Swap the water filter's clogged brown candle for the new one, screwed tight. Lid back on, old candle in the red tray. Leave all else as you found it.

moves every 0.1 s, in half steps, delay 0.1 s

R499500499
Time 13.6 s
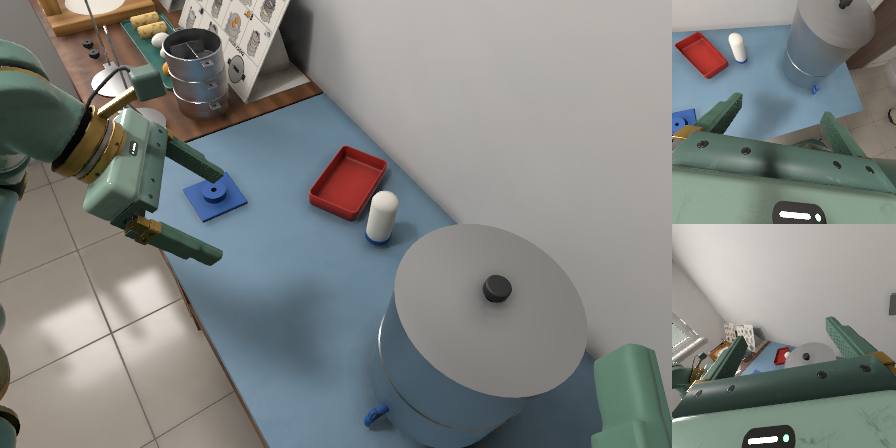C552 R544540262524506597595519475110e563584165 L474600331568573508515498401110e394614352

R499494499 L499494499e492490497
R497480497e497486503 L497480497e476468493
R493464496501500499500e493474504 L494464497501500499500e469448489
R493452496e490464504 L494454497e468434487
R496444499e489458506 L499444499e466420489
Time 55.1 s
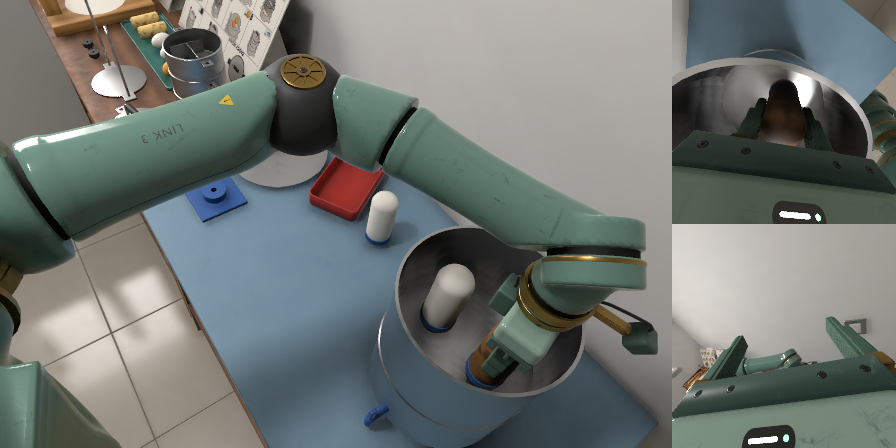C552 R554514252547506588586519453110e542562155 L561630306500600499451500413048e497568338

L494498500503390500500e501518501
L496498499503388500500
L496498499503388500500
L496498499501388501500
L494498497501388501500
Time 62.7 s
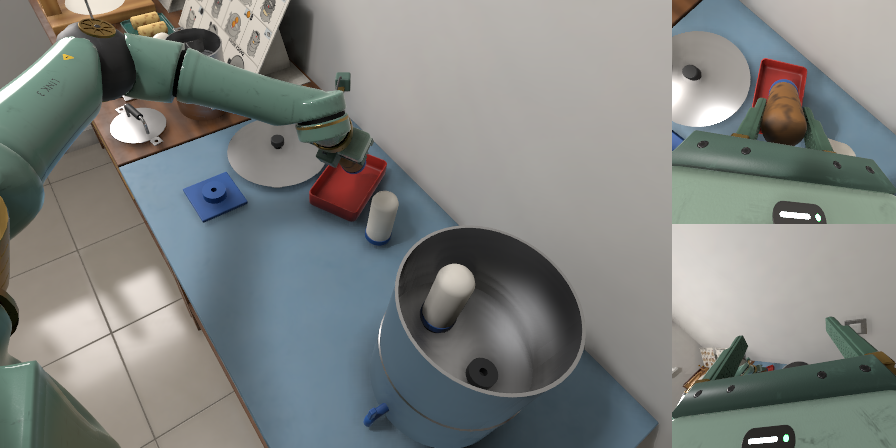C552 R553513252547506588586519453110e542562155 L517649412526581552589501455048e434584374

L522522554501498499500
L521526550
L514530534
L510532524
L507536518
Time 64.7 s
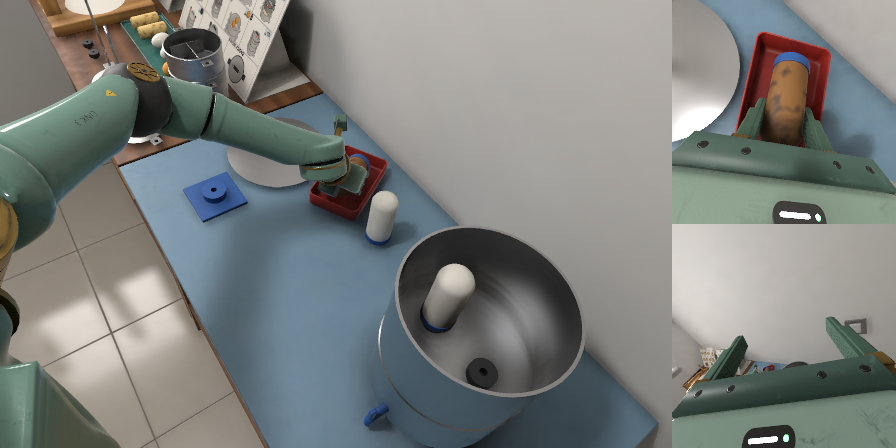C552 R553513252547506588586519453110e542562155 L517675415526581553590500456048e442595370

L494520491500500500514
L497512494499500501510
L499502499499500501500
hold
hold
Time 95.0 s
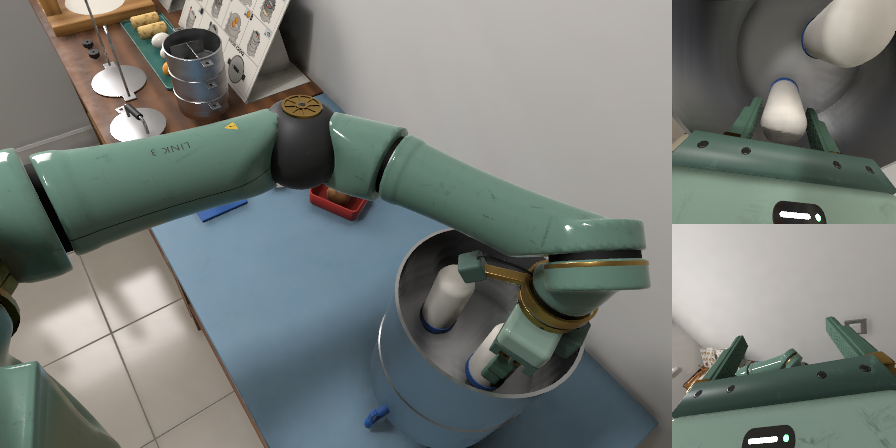C552 R553513252547506588586519453110e542562155 L561631305499600500554501584059e497579337

L499500499
L499498501500500500460
L499498501500500500460
L499500499500500500460
L500500500500500500490
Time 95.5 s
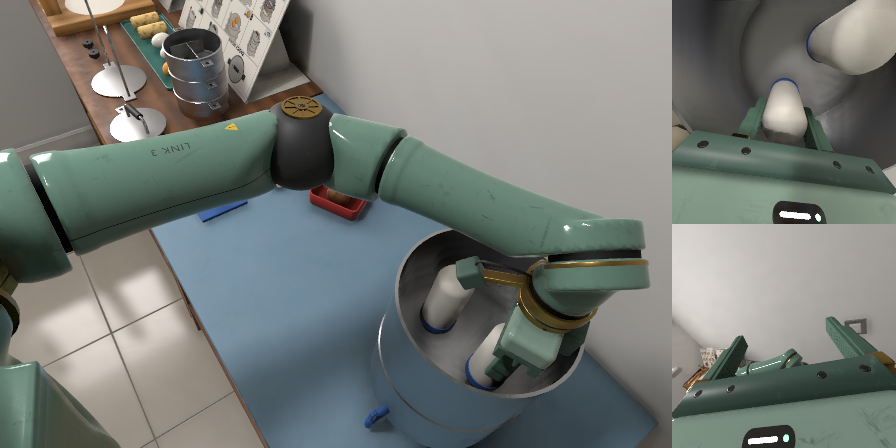C552 R553513252547506588586519453110e542562155 L561631305500600499552501585048e497579337

L500500500500508500490
L500500500500546500490
L500500500500588500500
L500500500500606500500
L500500500499608499500
L500500500497610500500
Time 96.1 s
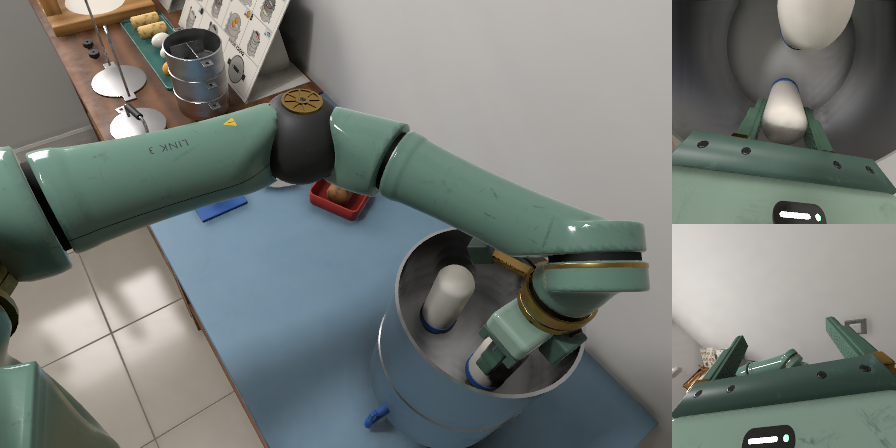C552 R553513252547506588586519453110e542562155 L561631305500600500593500536048e497576338

L500500500497610500500
L501500501497608500500
L501500501499608501500
L501500501499610501500
L503500500499610501500
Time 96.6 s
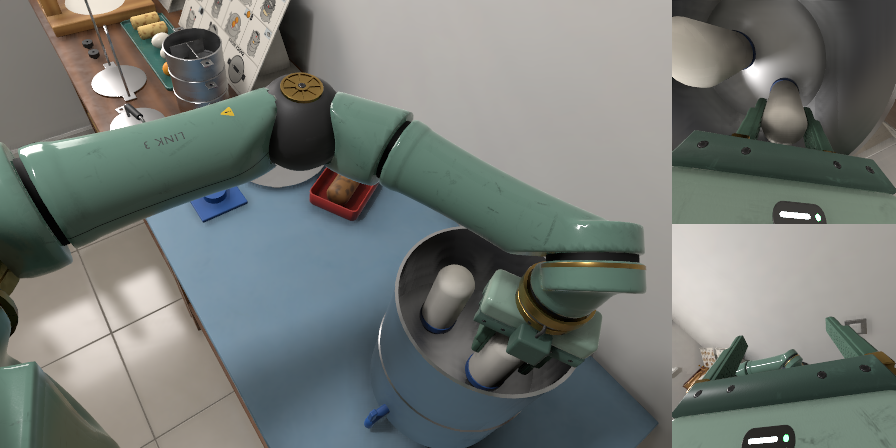C552 R553513252547506588586519453110e542562155 L561631305500600500578500438048e497571338

L503500500499608501500
L503500500499608501500
L503500500499608501500e499496499
L503500500499610501500
L504500499497610503500
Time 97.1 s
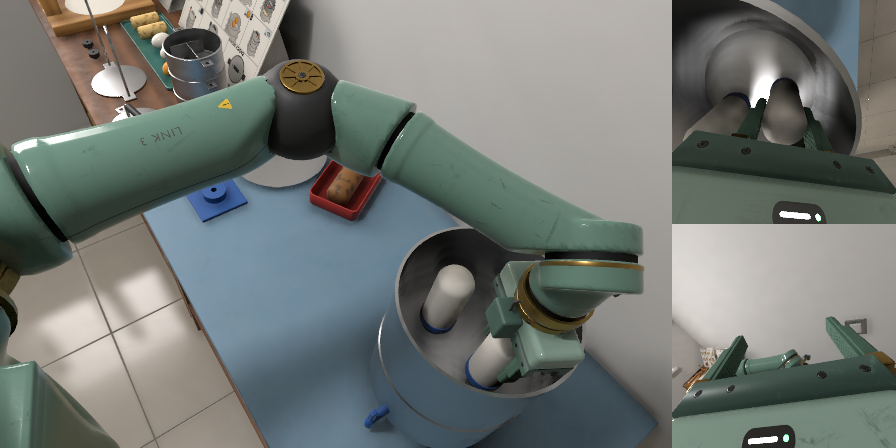C552 R553513252547506588586519453110e542562155 L561631306500600501488501401048e497569338

L503500497497610503500
L503500497496608501500
L503500497497610503500
L503500497497610503500
L501500496497610503500
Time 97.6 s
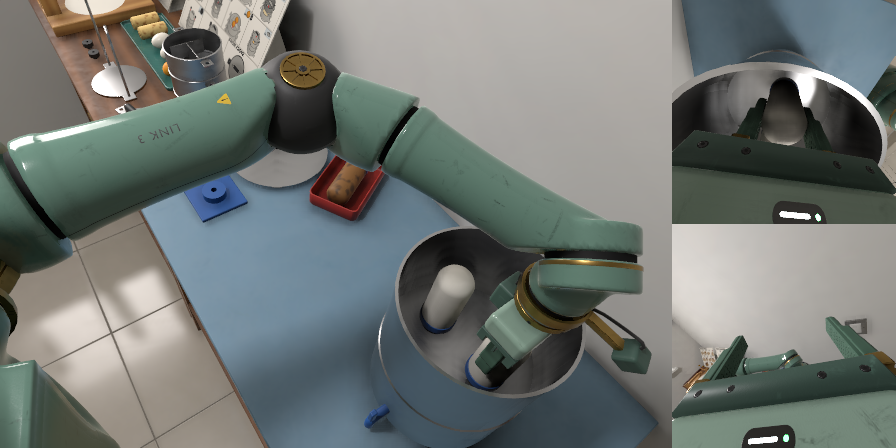C552 R553513252547506588586519453110e542562155 L561631306501600501408501461048e497566337

L501500496497608503500
L500500497497610503500
L500500497497608503500
L499500496499602504500
L499500496499564504500
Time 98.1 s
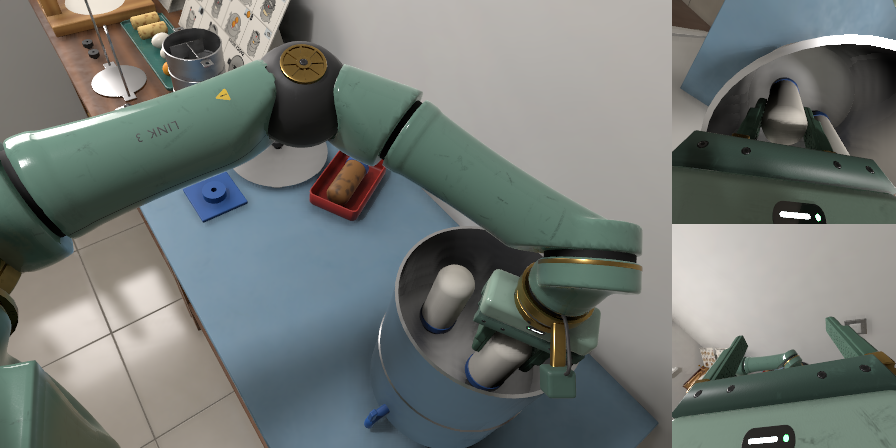C552 R553513252547506588586519453110e542562155 L561631306501600500418501557048e497563336

L499500499500528503500
hold
hold
L500500497500504503514
L500500497500504503512
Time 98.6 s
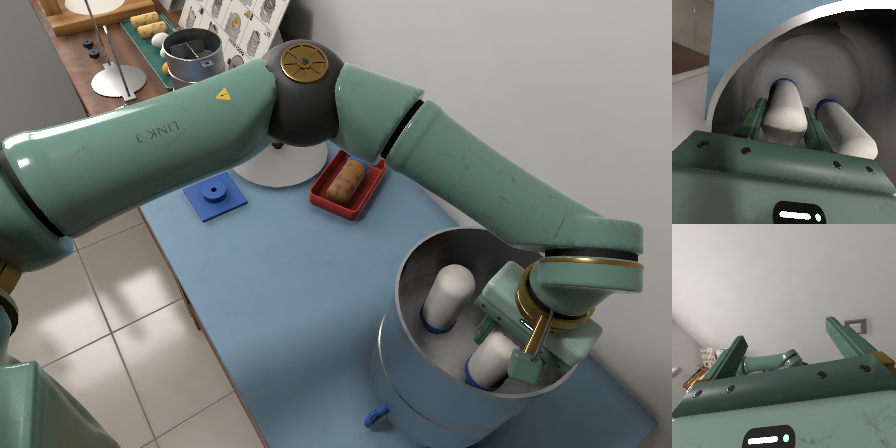C552 R553513252547506588586519453110e542562155 L561631306500600500430501571048e497563336

L499500499
hold
hold
hold
hold
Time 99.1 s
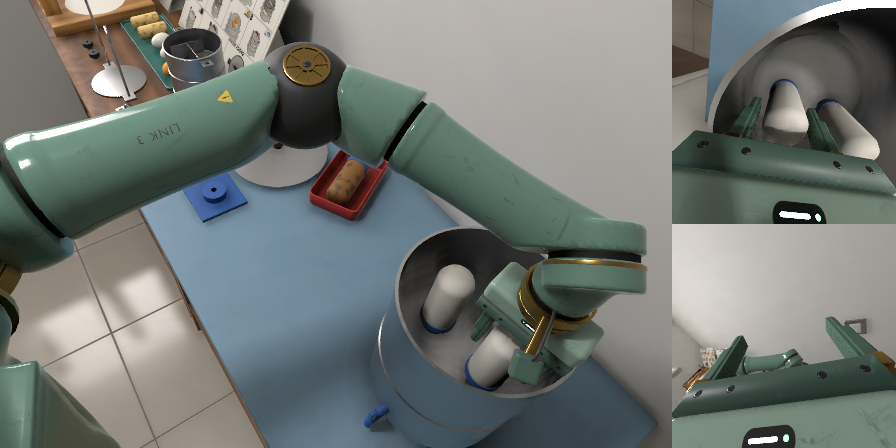C552 R553513252547506588586519453110e542562155 L561631305499600500431500572060e497563336

L500482500
L500462500
L500434500
L499416504501498499500
L494412520501488496500
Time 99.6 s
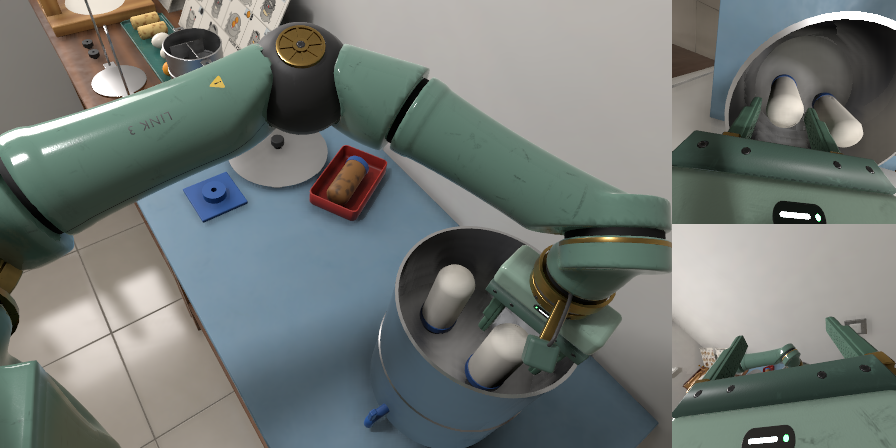C552 R553513252547506588586519453110e542562155 L561618306500600500431500572060e496556335

L490424541503476494500
L484454569503458489500
L478482592503444486500
L475496600501440484500
L474500602500438483500
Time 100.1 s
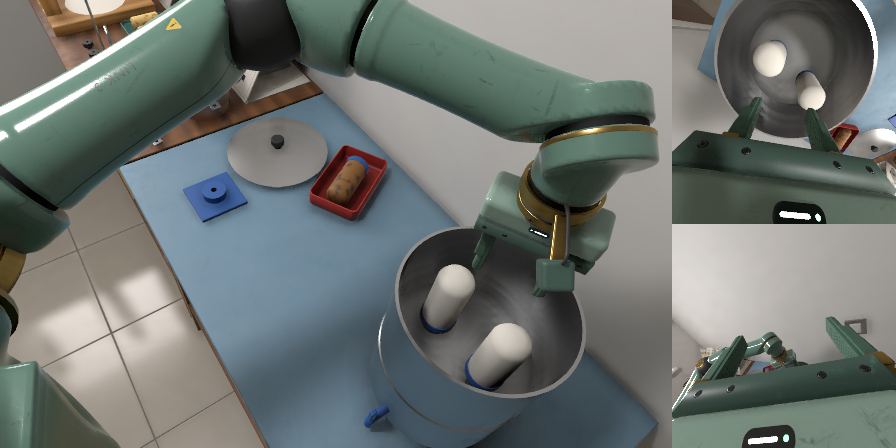C552 R553513252547506588586519453110e542562155 L557608325510599504408508538060e484550349

L474500602500436480500
L474500599497438480500e436524558
L474500599494440480500e433524552
L473504603493438479500e432526548
L467508600493436479500e433524541
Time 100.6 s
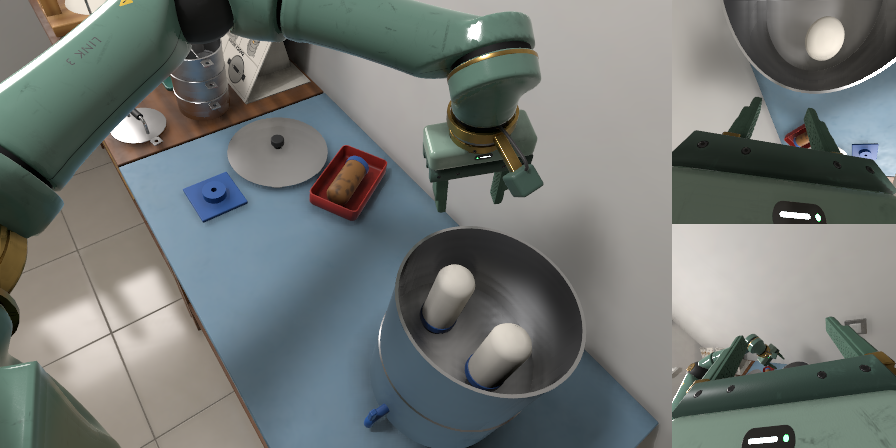C552 R553513252547506588586519453110e542562155 L550608353525596510406527480060e466555364

L460514596492434480500
L454520590493436482500
L449528587492436483500
L443536579492436483500
L439540572493436484500
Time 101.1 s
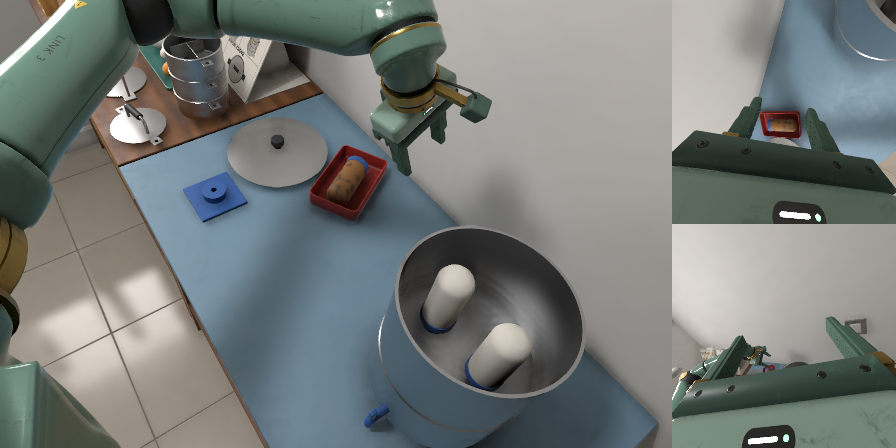C552 R553513252547506588586519453110e542562155 L536615378533592520441537428060e447564372

L435546568494438486500
L430550563494438486500
L430550560494440486500
L430550560496440484500
L432550562496440482500
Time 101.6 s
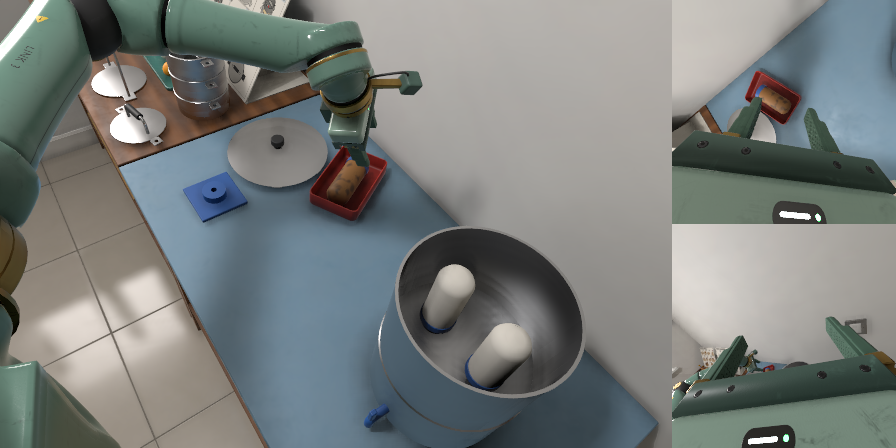C552 R553513252547506588586519453110e542562155 L518629396530589533496536407060e430571375

L430550560496442482500
L429550562496440479500
L429550562497440477500
L430550560499442476500
L432550559499444473500
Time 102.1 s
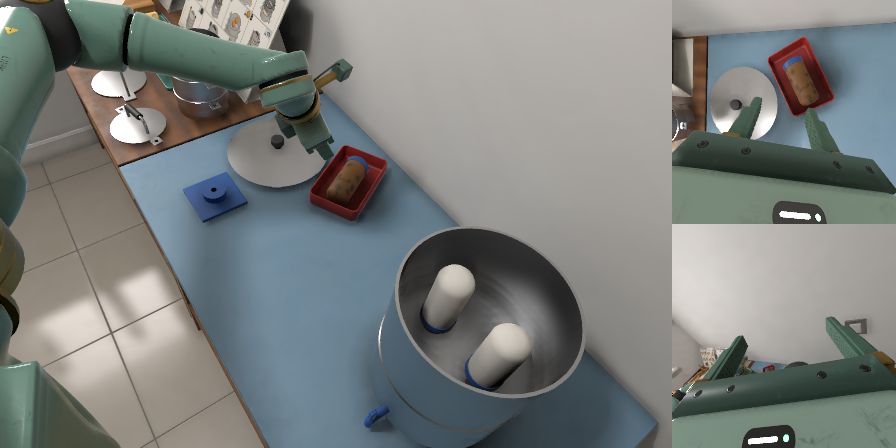C552 R553513252547506588586519453110e542562155 L499643413525585546553527420060e418575374

L429550562497442472500
L430550560497444472500
L432548559500446472500
L438542553502452473500
L450534541500462477500
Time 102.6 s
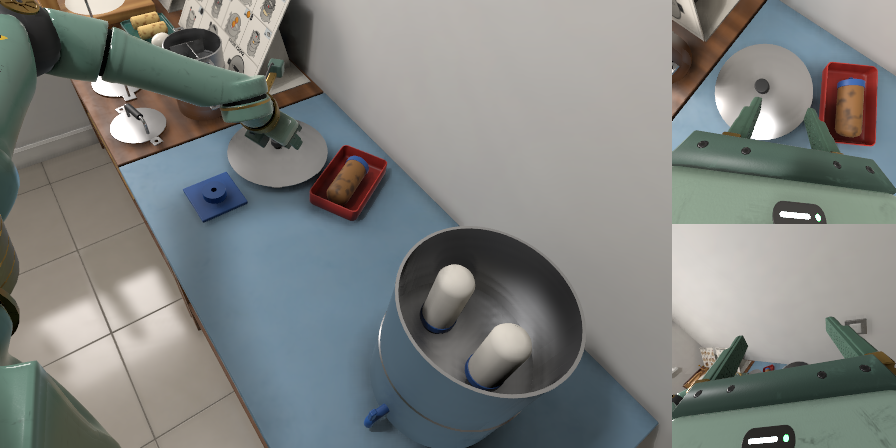C552 R553513252547506588586519453110e542562155 L481656429521580557590507457060e412576373

L467522527501476484500
L484510513501488493500
hold
hold
L500498500500500500500
hold
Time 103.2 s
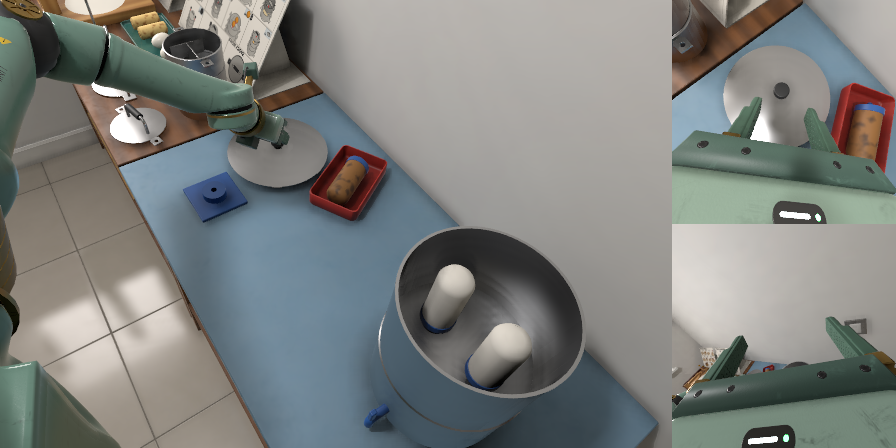C552 R553513252547506588586519453110e542562155 L477659433520578559595500467060e412577372

L500506506
L500518514
L503530523
L506540531500498500500e542514506
L508544534e554516506
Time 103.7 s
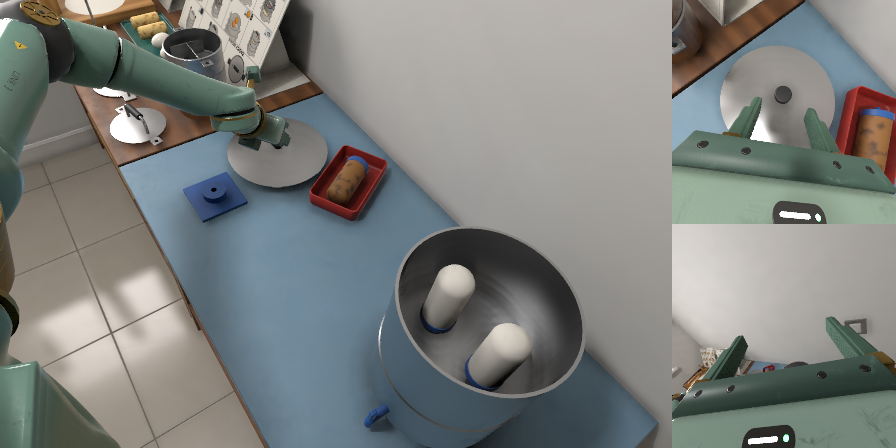C552 R553513252547506588586519453110e542562155 L477666437520578559595500468060e418579373

L510542533
L508538528
L507532524
L504520516
L501508507
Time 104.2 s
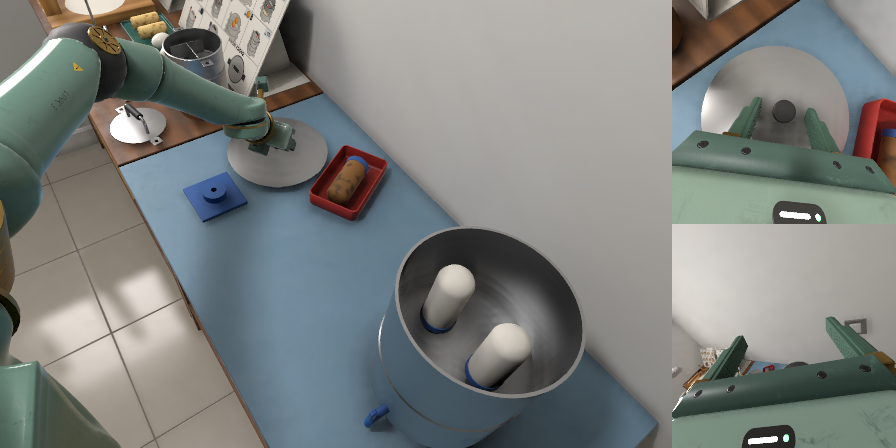C552 R553513252547506588586519453110e542562155 L480675445520578559595500468060e430585374

hold
hold
L500502500500500500460
L500502500500500500460
L497502500500500500460
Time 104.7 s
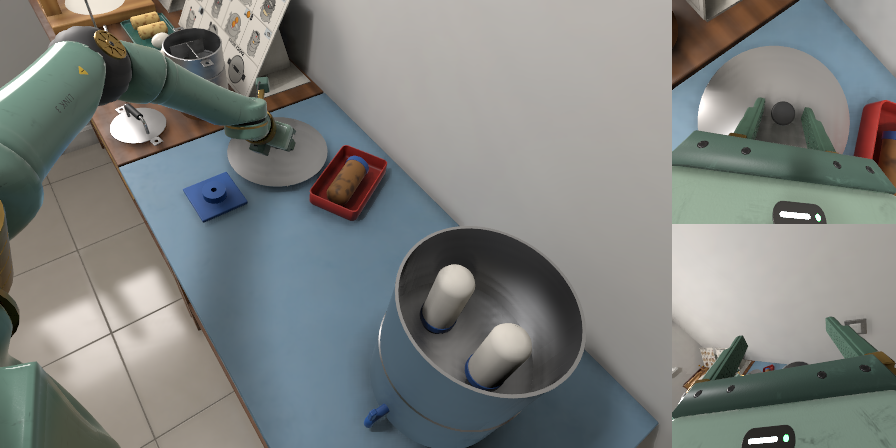C552 R553513252547506588586519453110e542562155 L480675445520578560595500468029e431585374

L499502499500500500471
hold
hold
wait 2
L499490499
L499478499
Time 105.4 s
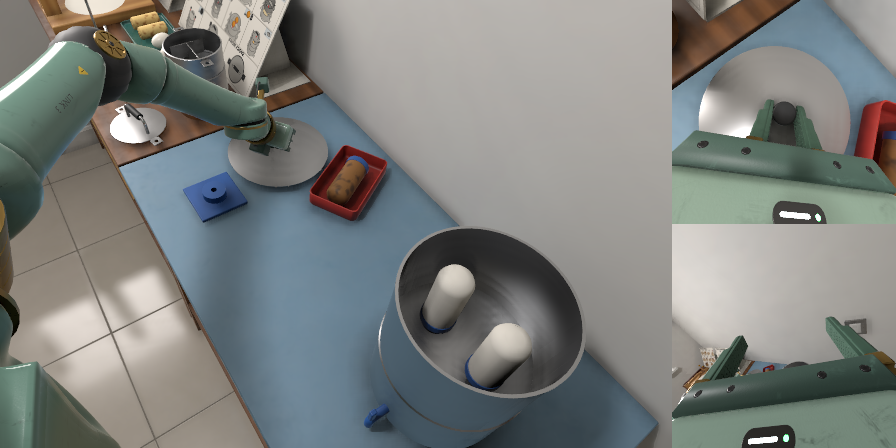C552 R553513252547506588586519453110e542562155 L480675445520578560595500468029e430585374

L499466501
L500468500
L501478499
hold
hold
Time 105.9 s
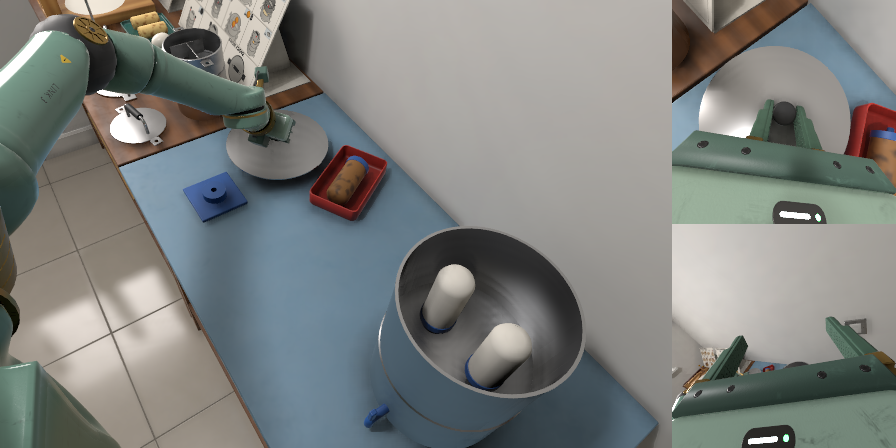C552 R553513252547506588586519453110e542562155 L480669445520578559595500468029e427582374

hold
L500478500
L500456500
L500432500
L500410500
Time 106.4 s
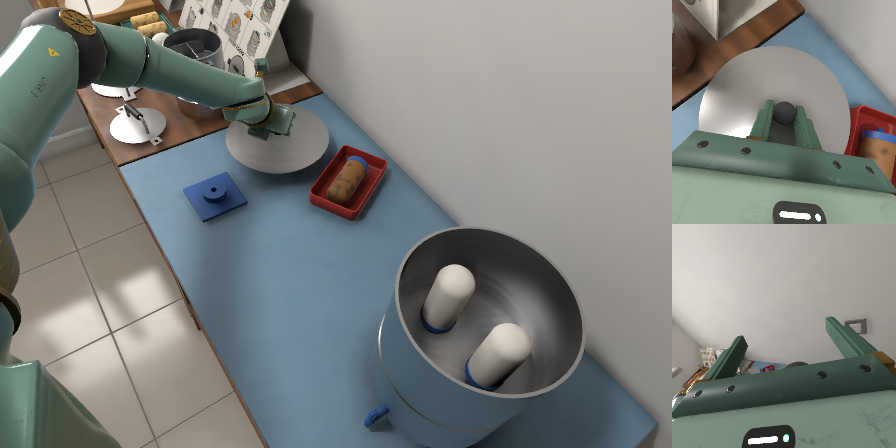C552 R553513252547506588586519453110e542562155 L480661445520578559595500468029e422579374

L501396501
L501390501
L501388501
L501388501
L504388499
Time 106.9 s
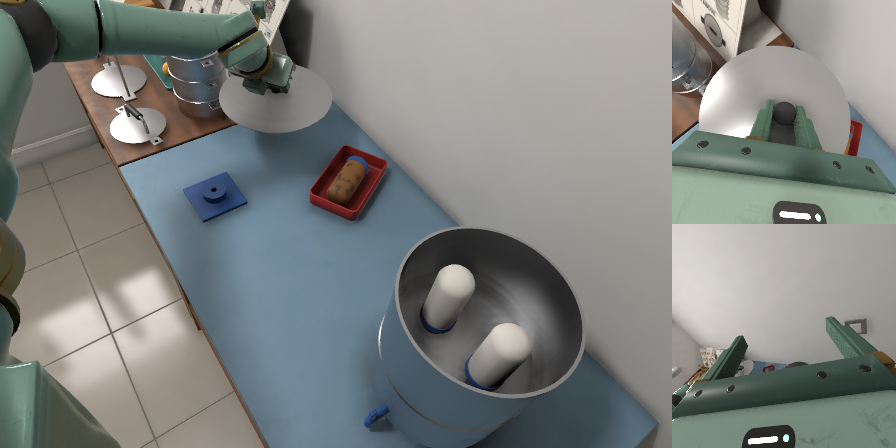C552 R553513252547506588586519453110e542562155 L480632445520578559595500468029e411574372

L509390492501502501500
L516396476501506501500
L527402459499510501500
L538418439496516501500
L547440422494522503500
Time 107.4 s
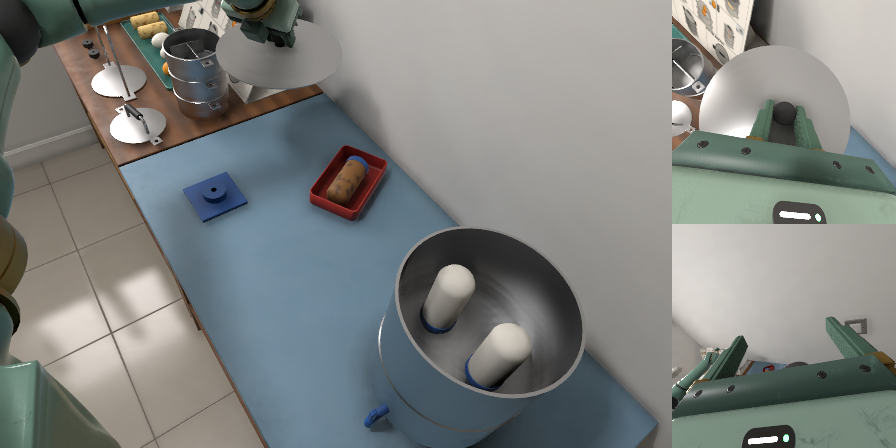C552 R553513252547506588586519453110e542562155 L485606436524579556592500460029e409572372

L553464411496524504500
L557482407496526504500
L558492403494528503500
L560498398494528503500
L558500400496528501500
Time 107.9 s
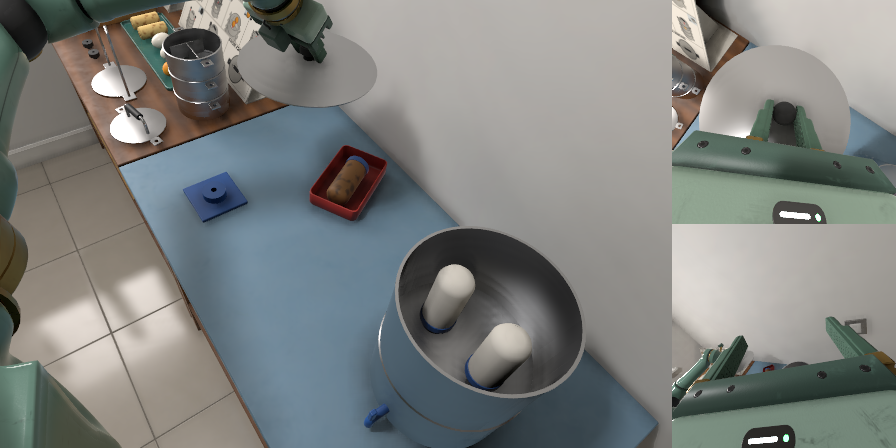C552 R553513252547506588586519453110e542562155 L500601411533582546579502439029e412571373

L557500398496528501500
Re501500499 L554500401496528501500e531488506
L557500398496528501500e538488507
L557498401497528500500e542488506
L557502398497528500500e545488506
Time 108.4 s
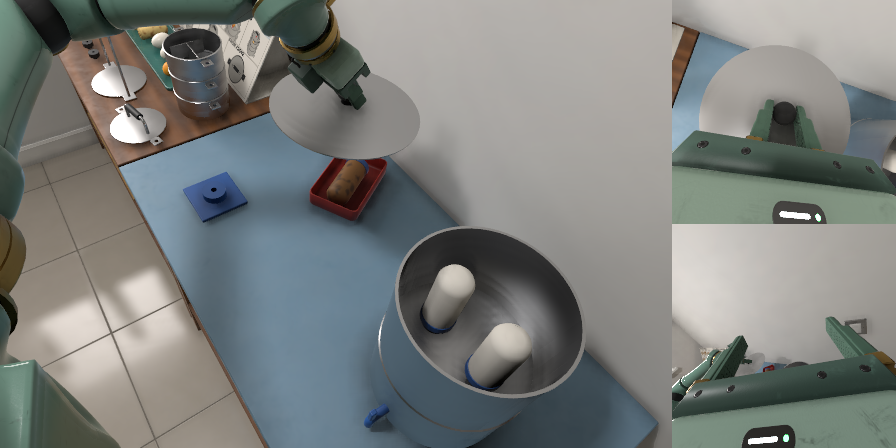C552 R553514252547506588586519453110e542562155 L516602385543584534561501421029e422568374

L557498398497528497500e549486504
L554498401497528497500e549488502
L556498400499530496500
L556498403499528496500
L554498401500528497500
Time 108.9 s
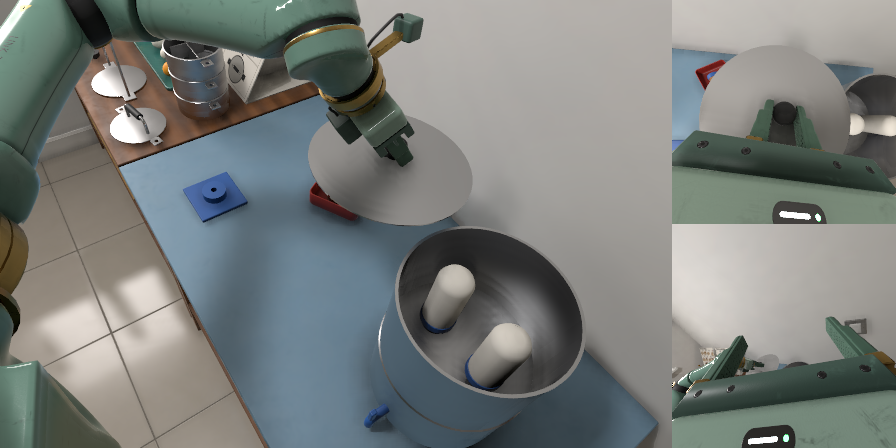C552 R553513252547506588586519453110e542562155 L531602358552583520539498408029e437565374

L556498400501528496500
L554498401500528494500
L556496400499528493500e569492482
L554496401500528492500e572494476
L553498403501526493500e574496472
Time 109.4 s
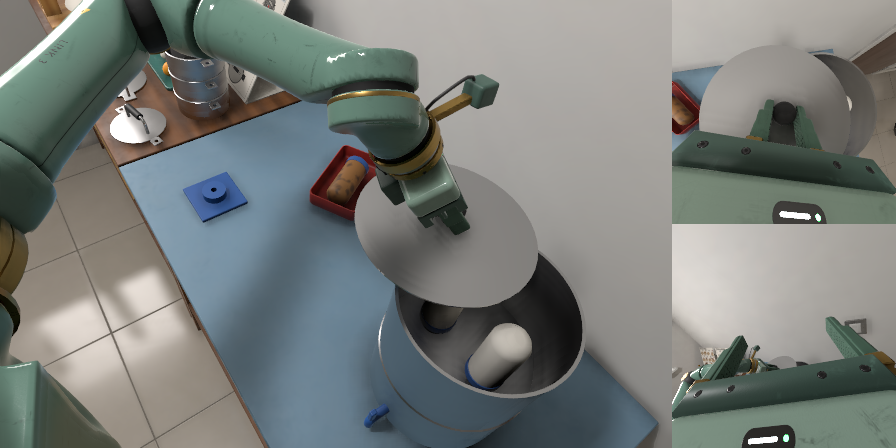C552 R553513252547506588586519453110e542562155 L547602331559581507513498401029e456564370

L550500408501524493500e569502471
L546506418501522493500e560504472
L529516449500514494500
L510522479500506497500
L500516494
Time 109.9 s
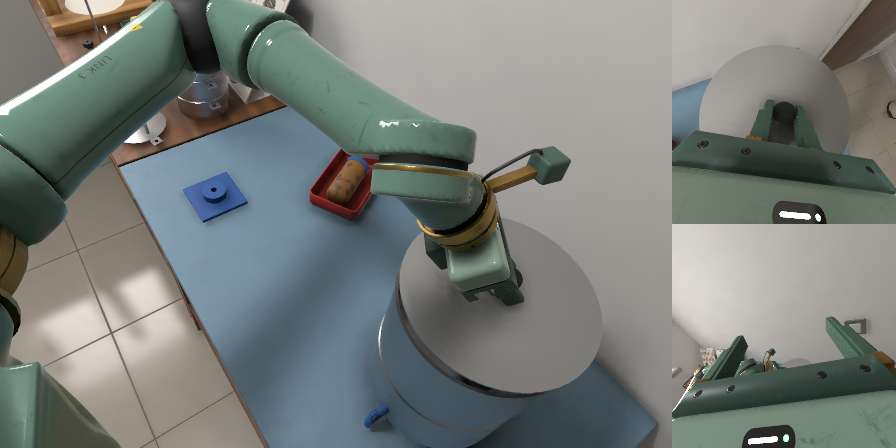C552 R553513252547506588586519453110e542562155 L556606314562578498498500400029e469565364

hold
hold
hold
L497504503
L494510506
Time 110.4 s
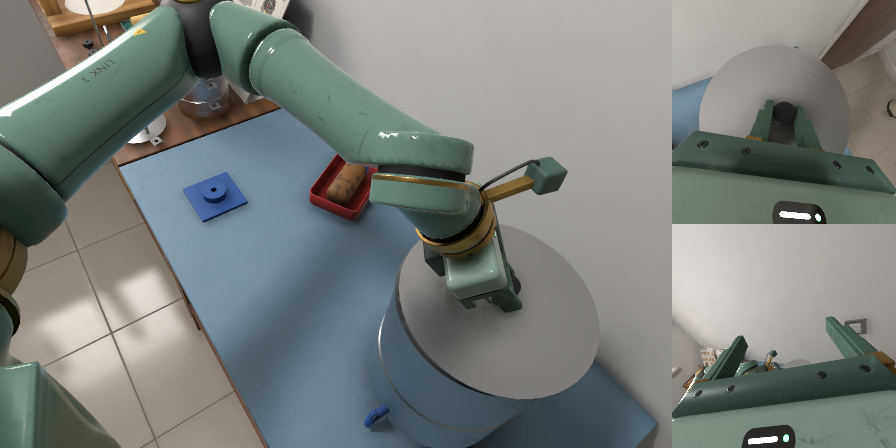C552 R553513252547506588586519453110e542562155 L556607315562578498497500400029e469566364

L496512504
L499510501
L499510499
L497508500
L497502500
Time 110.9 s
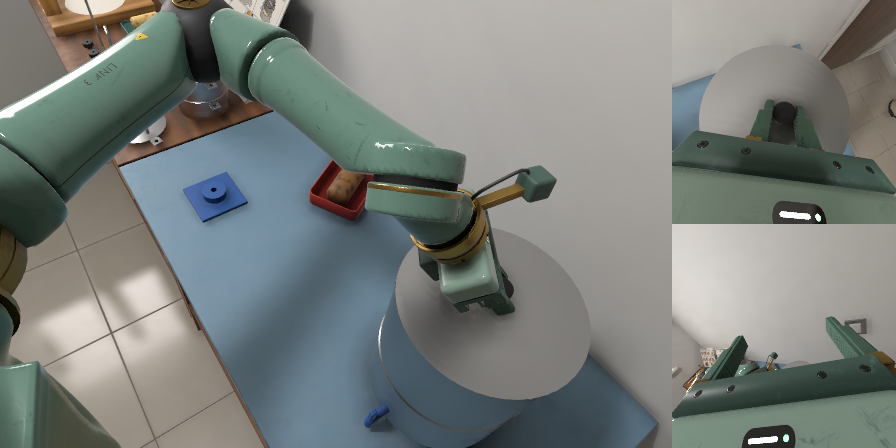C552 R553513252547506588586519453110e542562155 L556610315563578498497500400029e468568365

hold
L499496499
hold
L499496499499500499500
hold
L500500500500502500533
hold
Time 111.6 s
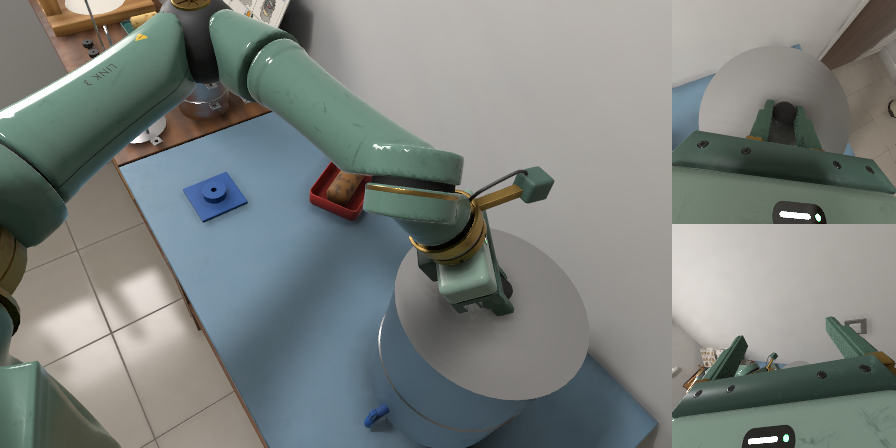C552 R553513252547506588586519453110e542562155 L556610315563578498497499400029e468568365

hold
L497498500
L497496500
L492488500
L484476501
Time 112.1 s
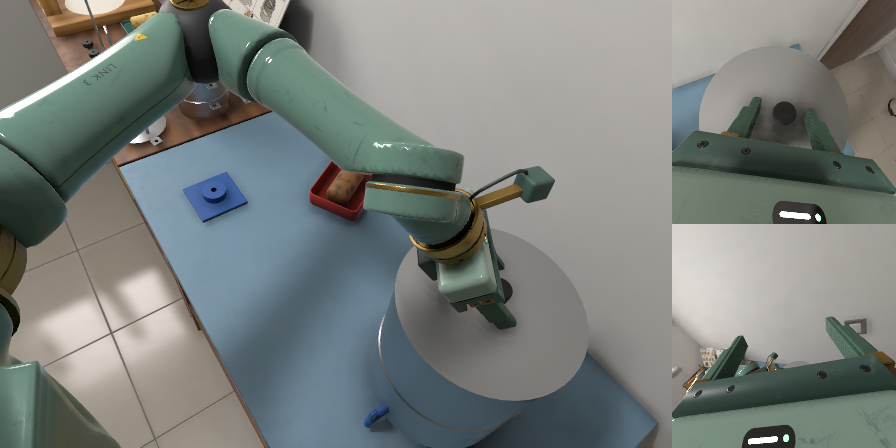C552 R553513252547506588586519453110e542562155 L556610315563578497497500400062e468568365

L473460501
L462446501500498500514
L455434503
L452430503500500500532
L452434503
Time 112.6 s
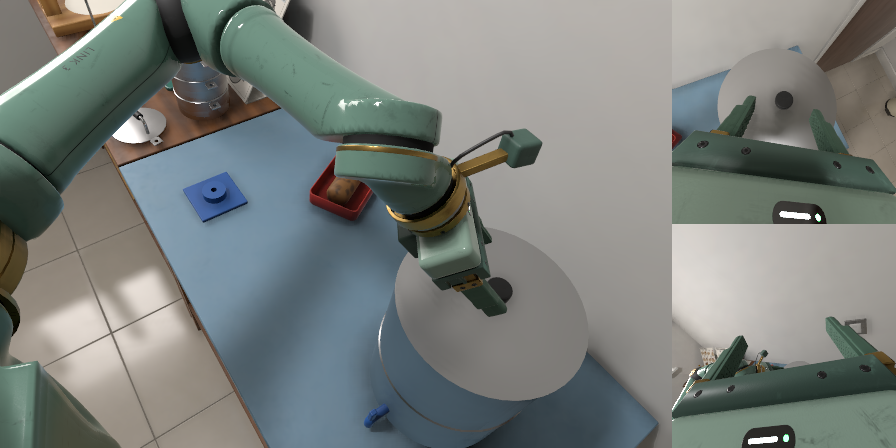C552 R553513252547506588586519453110e542562155 L547596316563577498497499400090e460561368

L456442501500500500511
L465456501
L477472500500500503500
L489486500
hold
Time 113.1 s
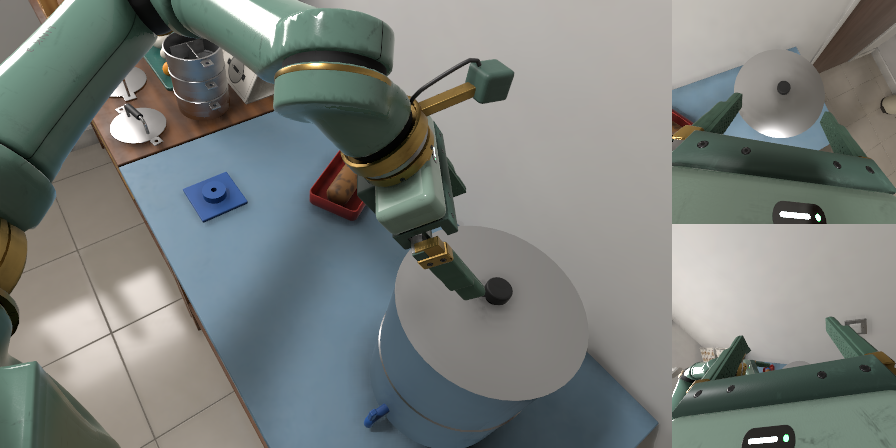C552 R553513252547506588586519453110e542562155 L537585316563578498497499400110e455557369

L500498500
hold
hold
hold
hold
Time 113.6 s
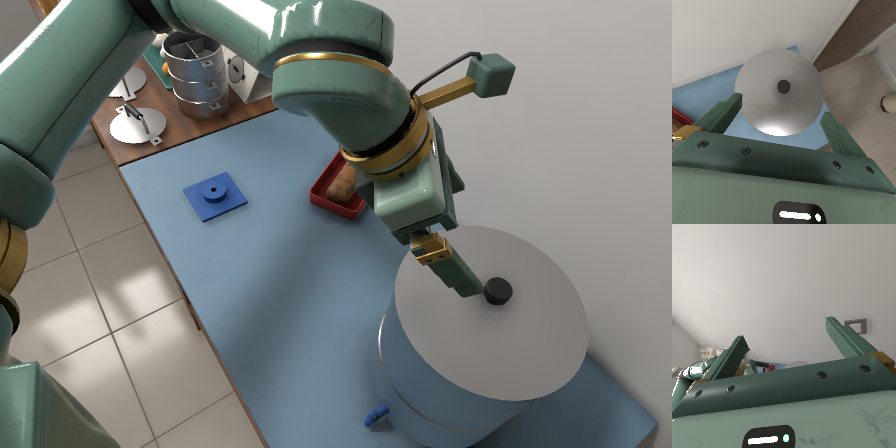C552 R553513252547506588586519453110e542562155 L537584316563578498497499400110e455557369

hold
hold
hold
hold
hold
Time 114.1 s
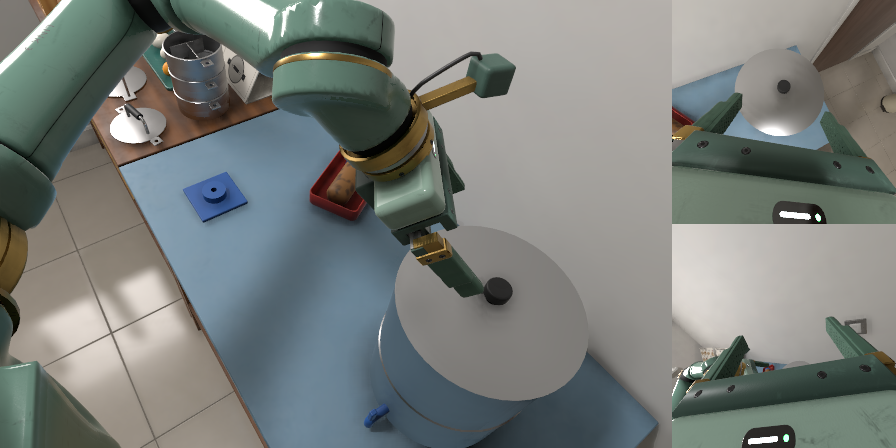C552 R553513252547506588586519453110e542562155 L537584316563578498497499400110e455557369

done
